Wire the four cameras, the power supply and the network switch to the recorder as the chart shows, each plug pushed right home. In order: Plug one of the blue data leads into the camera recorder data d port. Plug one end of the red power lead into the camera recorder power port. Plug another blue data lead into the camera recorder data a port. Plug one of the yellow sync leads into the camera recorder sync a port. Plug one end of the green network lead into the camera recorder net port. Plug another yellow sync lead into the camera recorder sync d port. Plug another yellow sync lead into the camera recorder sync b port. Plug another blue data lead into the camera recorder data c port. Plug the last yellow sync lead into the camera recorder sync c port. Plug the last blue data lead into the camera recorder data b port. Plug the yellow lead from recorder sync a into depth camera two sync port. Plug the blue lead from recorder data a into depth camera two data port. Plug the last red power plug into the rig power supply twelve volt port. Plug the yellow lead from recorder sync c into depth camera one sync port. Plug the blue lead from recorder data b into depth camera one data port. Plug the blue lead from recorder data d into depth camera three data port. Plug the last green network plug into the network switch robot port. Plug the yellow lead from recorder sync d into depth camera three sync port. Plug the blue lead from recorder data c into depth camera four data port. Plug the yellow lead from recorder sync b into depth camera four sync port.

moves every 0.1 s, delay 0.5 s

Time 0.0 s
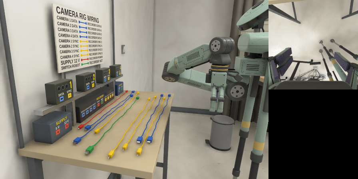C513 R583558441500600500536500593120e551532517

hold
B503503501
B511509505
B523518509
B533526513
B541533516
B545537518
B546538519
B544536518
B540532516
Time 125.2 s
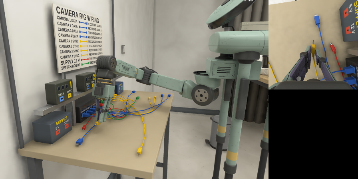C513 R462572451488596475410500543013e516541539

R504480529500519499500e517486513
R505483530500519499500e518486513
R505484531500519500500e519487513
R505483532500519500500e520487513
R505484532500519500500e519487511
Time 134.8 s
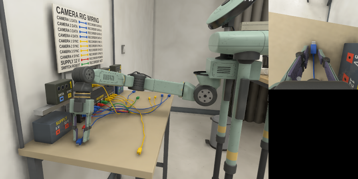C513 R446584427497596473400500510027e503546512

hold
hold
R501490500500501500500
R502479501500503500500
R503471505500509500500
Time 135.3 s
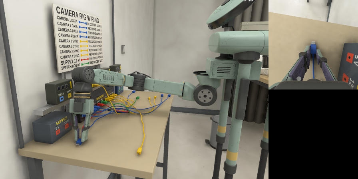C513 R446584427497596473400500510017e503546512

R504468509500515500500e506479509
R504467512500518500500
R503468514500518500500
R504472515500518500500
R505475518500519500500
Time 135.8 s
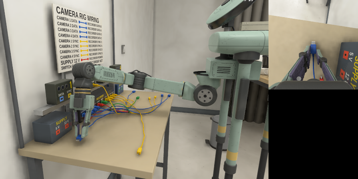C513 R447579427496596473401500514017e503544512

R506478520500518500500e510482514
R506480522500518499500e512483516
R507482525500518499500e512486517
R508485527500518499500e513488519
R508486529500519500500e515487520
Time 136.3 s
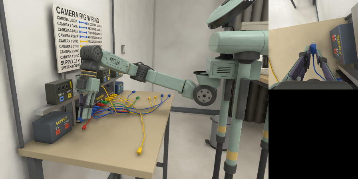C513 R449562434487596475411500545017e507534517

R509486529500518500500
R509487530501518500500
R509487530501518499500
R509487530500518499500e517487516
R509488530500518500500
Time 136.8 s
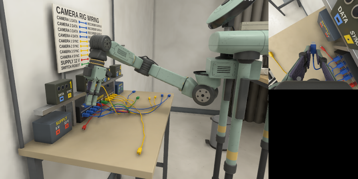C513 R452552447480596481431500573017e513526527

R509488530500519500500
R508489529500518499500
R507490529500519499500
R504492527501518500500e516489509
R501495526501518500500e514490507
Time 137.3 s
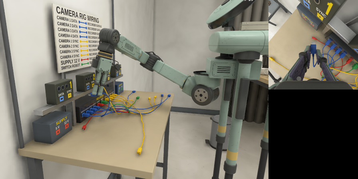C513 R457545463475596489460500592017e522520537

R496500524500518500500e510493505
R489507522500519500500
R484513520500518500500
R485513514500514500500
R489510509500510500500
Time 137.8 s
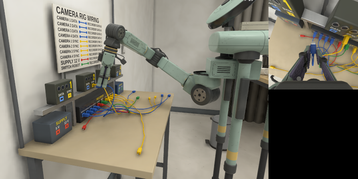C513 R461540479472596498493500600017e531515544

R494505504501505500500
R498501501
hold
hold
hold
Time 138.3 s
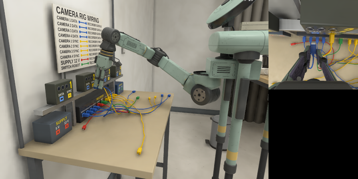C513 R454545489473596506523500597017e533514545

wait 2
R496500502
R491500503
R489500503499500499500
R490500502
R491500502
R492500502501500501500
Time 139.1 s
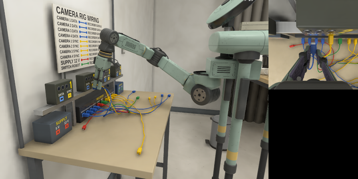C513 R453545489473596507526500597017e532514544

R493500502e499497497
R493500502
R492500502
R491500503
R492501503
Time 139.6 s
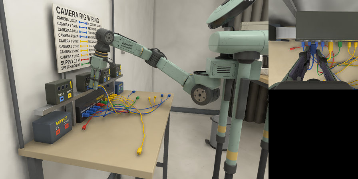C513 R448545491474596507526500597017e529515542

hold
R495501502500500502500
hold
hold
R498501501
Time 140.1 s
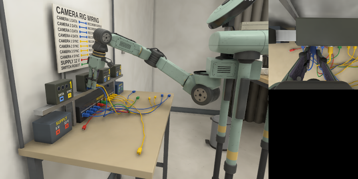C513 R446545491475597507526499597017e528515541

R501501500
hold
R501500500
R501500500
hold
R501500500500500499515
R501500500500500499509
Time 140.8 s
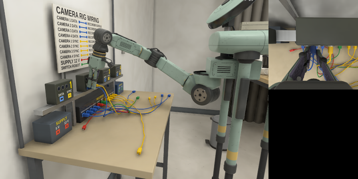C513 R446545491474596507526500597017e529515541

hold
hold
R501498500
R504490499
R508482496500499500530
R513479489500493501500
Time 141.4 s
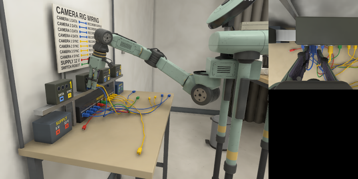C513 R446545491474596507526500597026e529515541

R516481482501487501500e506491498
R515488479501484500500e504494498
R512495478501482500500
R508502479501481500500
R506506480501481501500
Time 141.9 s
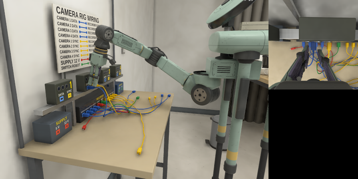C513 R449540490474596506524500597029e529513541

R502510482500482501500
R500512483500481500500
R497515484501481500500e492511499
R496517484501482501500e492511499
R494519485501482501500e491514499
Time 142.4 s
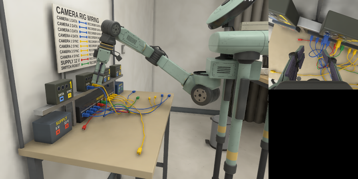C513 R455537479472596500492498600056e530512540

R493521486501482500500e490516498
R492521486500482500500e489517497
R492520486500482501500e490517497
R492521487501481501500e490517496
R492521487501481501500e490516495
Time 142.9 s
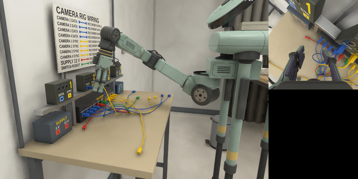C513 R455544470472596491459496591056e526518540

R491521487501482501500
R490522488500482501500
R490522488500482501500
R489522489501482501500
R489522490501482501500
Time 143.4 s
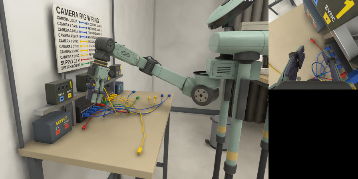C513 R450556463476596484430494572056e520527538

R489521491501483501500e492511491
R491516493501486501500
R493511495500490500500
R497506497500495500500
hold
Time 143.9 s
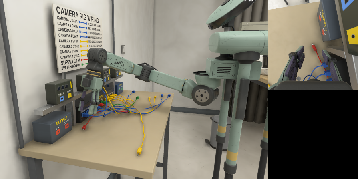C513 R445567456481596478410492544056e514536534

hold
hold
hold
R500505503500500500478
R501509505
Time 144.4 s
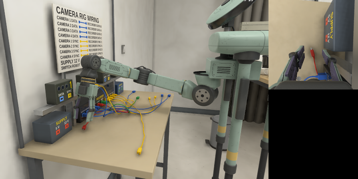C513 R441574453485596475404492526056e511541530

R502513508
R502514508
R502514507
R502512506
R502510506
R501509505
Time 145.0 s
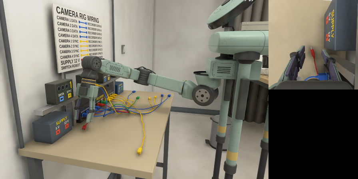C513 R442576454485596476404492526049e512542532

R500505503
R500503501500500499485
R502502500499500496500
R503502499498500492500e497501495
R502501499498500494500
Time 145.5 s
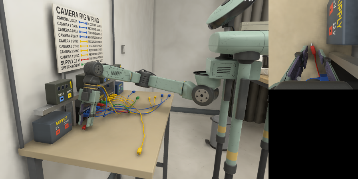C513 R443582458485596475404492526034e513547536

hold
hold
R500500500500500500490
R500500500500500500490
R500500500500500500490
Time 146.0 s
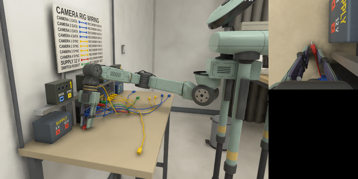C513 R444584459491596474404498526022e513548535

R500501500500500500484
hold
hold
hold
hold
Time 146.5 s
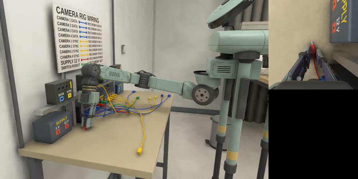C513 R444584459493596473403500526016e513548535

R500492495500501500500
R501484490500503500500
R503481489500509500500
R504482490500515500500e501483497
R505484491500517500500
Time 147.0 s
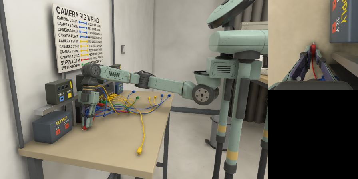C513 R444584459493596473403500526013e513548535

R505486492500518500500
R505488492500518500500
R505489492500517500500
R505490491500517500500
R505491490500518500500
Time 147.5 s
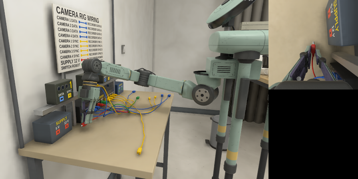C513 R445577455489596474408500538013e512543533

R505493489500518500500e500487494
R504495489500518500500e500486493
R504497488500518500500e499487491
R504499487500518499500
R502501488499518499500
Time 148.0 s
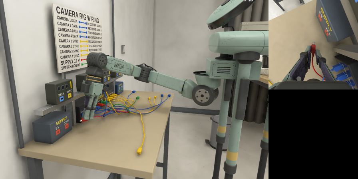C513 R448571450481596479425500566013e513537531

R499503491500518500500
R496505494500518500500
R494506495500518500500
R492507497500518500500e497495488
R491508499500518501500e497495488
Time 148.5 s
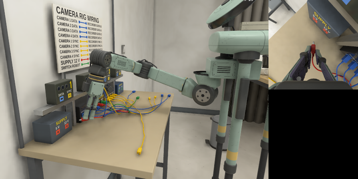C513 R450568444476596487452500588013e512530526

R490508500500518501500e497497489
R489509501500518500500
R489510501500518500500
R489509501500517500500
R491507500500514500500
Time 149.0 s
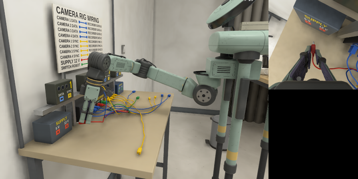C513 R448571440473596495484500599013e510528520

R494505500500510500500
hold
hold
R500500500500500501500
hold
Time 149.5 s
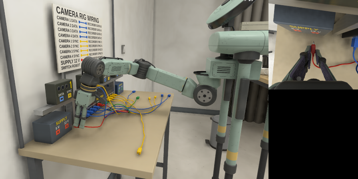C513 R442576441473596504517500599013e507528513

hold
hold
hold
R496499502500500499500
R492499503500500498500
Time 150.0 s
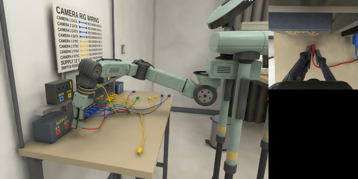C513 R440577441473596507526500597013e507529511

R491500503
R491500502
R491500502
R492500502
R493500502e500497497
R492500502
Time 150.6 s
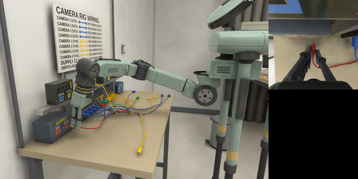C513 R438577441475596507526500597013e506529510

R491501503
R491501503
R492501502
hold
hold
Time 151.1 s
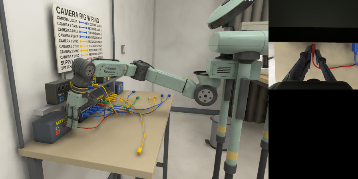C513 R434577442475597507525500597013e506530508

R498501501
R501501500
hold
hold
R500500500500500500515
